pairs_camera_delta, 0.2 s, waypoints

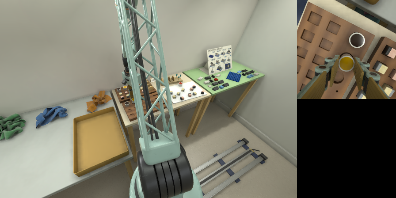R -122 -3 995, 0 74 67, -70 -48 53, 37. Base. Camera 738, 0 -74 -67

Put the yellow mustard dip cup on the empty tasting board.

position x=+0 y=+7 z=+7 grip=-1 | base forward=+0 left=+0 turn_left=+0.0
